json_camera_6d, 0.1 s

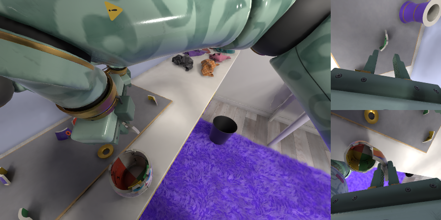R -101 40 279, 0 44 90, 0 -90 44, 11. L -209 -91 548, -22 50 84, -61 -74 28, 36. Base. Camera 459, 0 -72 -70
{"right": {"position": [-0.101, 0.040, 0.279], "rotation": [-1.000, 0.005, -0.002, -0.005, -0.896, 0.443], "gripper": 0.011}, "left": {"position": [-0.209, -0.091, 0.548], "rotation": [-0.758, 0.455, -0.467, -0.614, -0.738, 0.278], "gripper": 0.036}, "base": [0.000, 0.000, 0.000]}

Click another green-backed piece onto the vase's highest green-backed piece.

{"right": {"position": [-0.101, 0.071, 0.307], "rotation": [-1.000, -0.020, 0.011, 0.023, -0.892, 0.451], "gripper": 0.000}, "left": {"position": [-0.220, -0.069, 0.583], "rotation": [-0.753, 0.459, -0.472, -0.621, -0.734, 0.275], "gripper": 0.036}, "base": [0.000, 0.000, 0.000]}
